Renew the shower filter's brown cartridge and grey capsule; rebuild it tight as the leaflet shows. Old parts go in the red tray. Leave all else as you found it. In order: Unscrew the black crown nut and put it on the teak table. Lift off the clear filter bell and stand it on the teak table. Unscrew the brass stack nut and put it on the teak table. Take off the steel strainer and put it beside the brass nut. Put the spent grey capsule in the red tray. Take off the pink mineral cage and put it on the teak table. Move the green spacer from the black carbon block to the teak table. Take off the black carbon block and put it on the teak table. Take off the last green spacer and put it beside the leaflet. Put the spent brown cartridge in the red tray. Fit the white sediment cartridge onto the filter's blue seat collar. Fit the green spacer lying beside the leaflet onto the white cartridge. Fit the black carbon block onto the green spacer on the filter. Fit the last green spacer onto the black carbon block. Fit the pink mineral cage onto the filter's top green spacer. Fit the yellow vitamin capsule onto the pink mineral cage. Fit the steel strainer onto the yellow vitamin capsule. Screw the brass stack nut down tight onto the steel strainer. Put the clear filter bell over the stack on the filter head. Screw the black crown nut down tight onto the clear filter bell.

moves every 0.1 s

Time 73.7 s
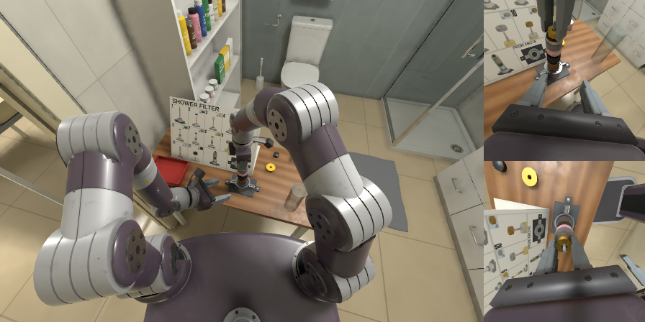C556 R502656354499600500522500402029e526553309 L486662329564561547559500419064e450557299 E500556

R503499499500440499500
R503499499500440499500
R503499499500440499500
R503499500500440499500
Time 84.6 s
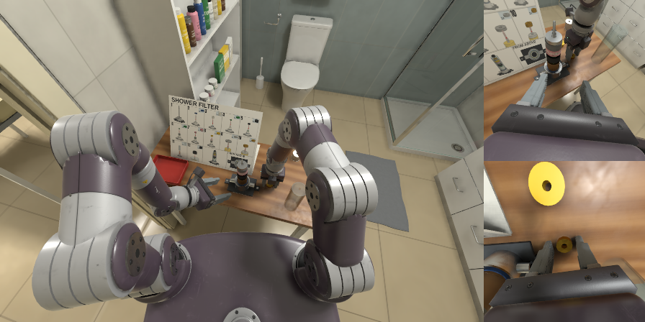C556 R534699355500600500599500483044e539579328 L486660329563561547559500419064e449555297 E500556

hold
R500496499
R500490499
R499477500
R497463500500499500500
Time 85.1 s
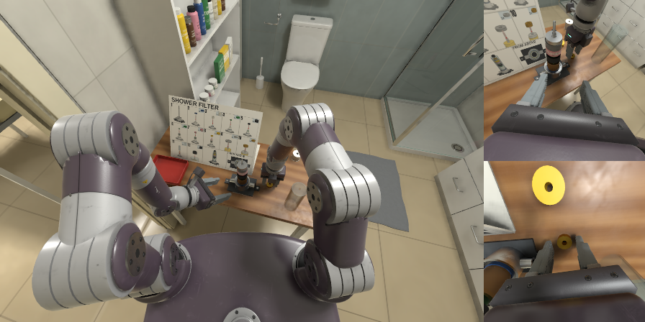C556 R534696355500600500599500483044e539575326 L486660329563561547559500419064e449555297 E500556

R494453500500498500500
R490448499500496500500
R486446499500495500500
R485446499499495500500
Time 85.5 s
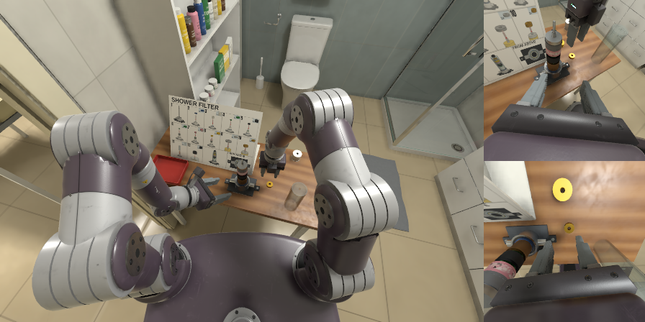C556 R529673355500600501599500488044e538559317 L486660330564561547559500419064e449555297 E500556

R484446500499495500500
R482446500499495500500
R476450499499493499500
R468455499499490499500
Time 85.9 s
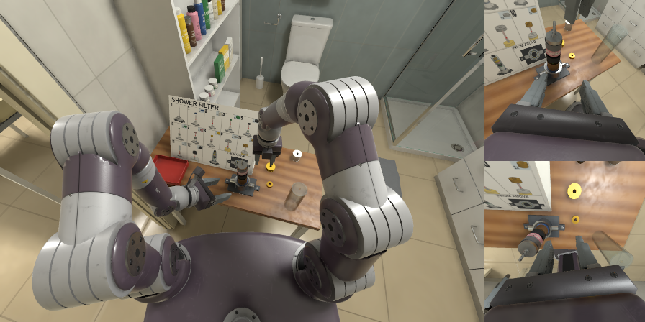C556 R521651355500600501600500497044e536547306 L486660330563561547559500419064e449555297 E500556

R462468499499487500516
R457485499499485501500
R463502498499487500500
R478515498499492500500
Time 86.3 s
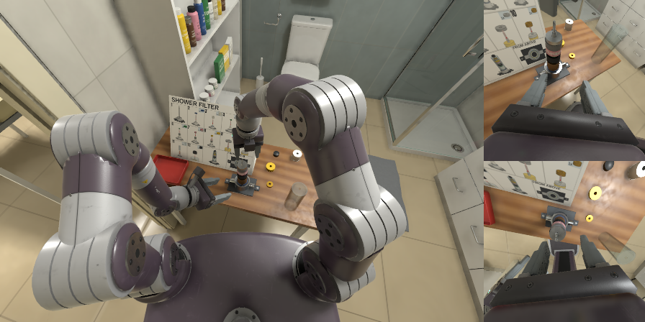C556 R505643354501600500599499516060e530547304 L486660330563561547559500420064e450555297 E500556

R490524498
R497528498
R500526499
R501521499
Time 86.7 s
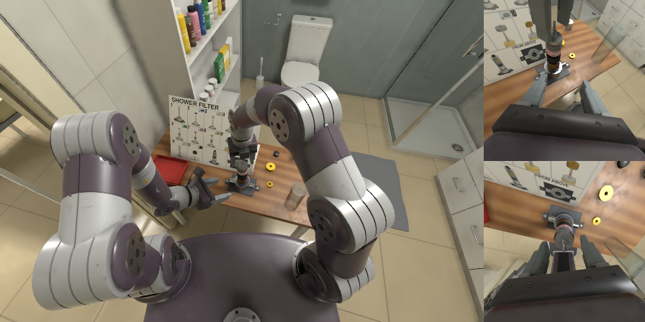C556 R502654354501600499598499518060e526552309 L486660330563561547559500420064e449555297 E500556

R501513498
R501505498
hold
hold
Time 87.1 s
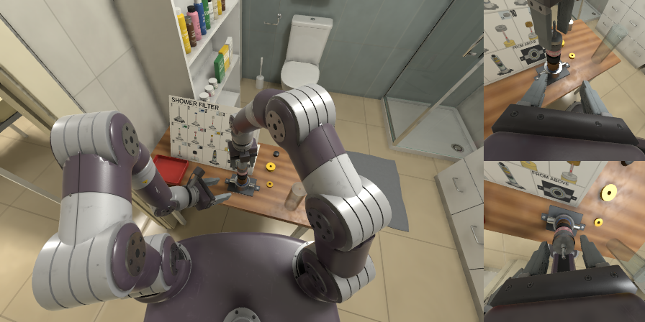C556 R503658354500600500598500518060e526554310 L486660330563561547559500419064e450555297 E500556

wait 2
R500499499500500500460
R500499499500500500460
R500499499501500500460
R501499499501500500490
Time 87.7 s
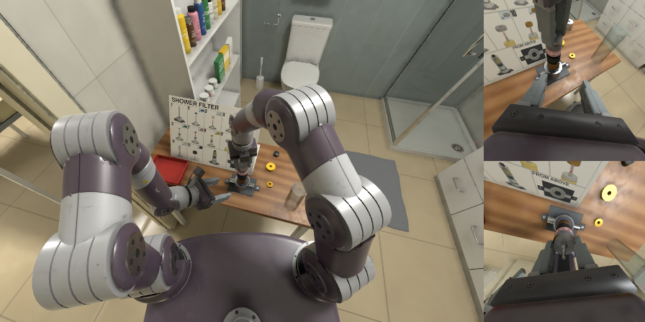C556 R502658354500600500598500518039e526554310 L486660330563561547559500419064e449555297 E500556

R501496499500500500490
R501491499500500500490
R501483499
R501474499
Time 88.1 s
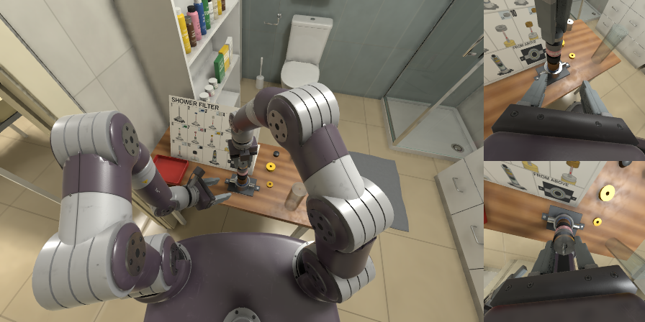C556 R503654354500600500598499518039e526552308 L486660330564561547559500419064e450555297 E500556

R502471499
R505472500500501500500
R514485503499504500500
R528503506499508500500
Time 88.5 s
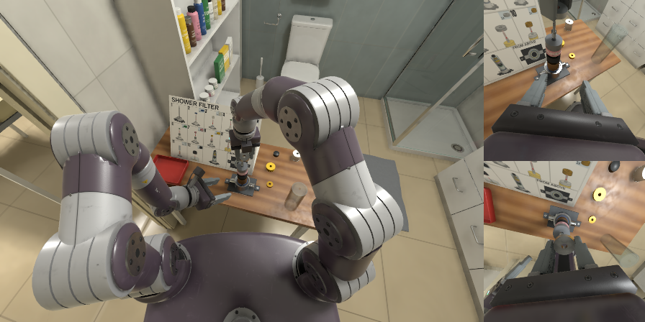C556 R505644355500600500599500516039e530547305 L486660330564561547559500419064e450555297 E500556

R537521507500511500500
R538531507501512500500
R536536506501512500500
R534538506501512500500
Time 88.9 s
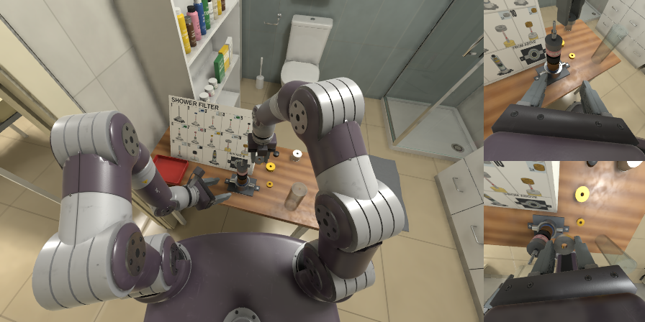C556 R519654358500600500600501501039e535552311 L486660330563561547559500419064e449555297 E500556

R533540506501511499500
R532540506501511499500
R532540506501511500500
R532541505501510500500
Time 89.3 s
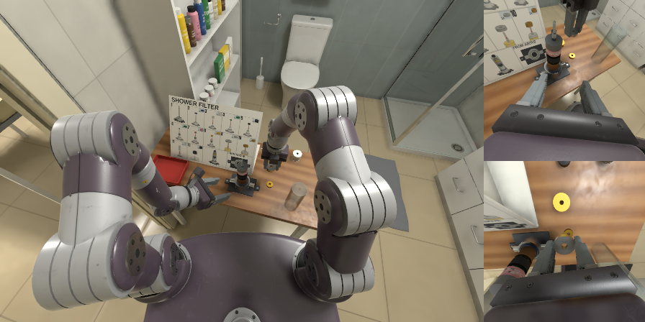C556 R533671361500600499599500484039e541562321 L486660330563561547559500420064e449555297 E500556

R529542505501509500500
R525543504501508499500
R518540502501506499500
R508534500
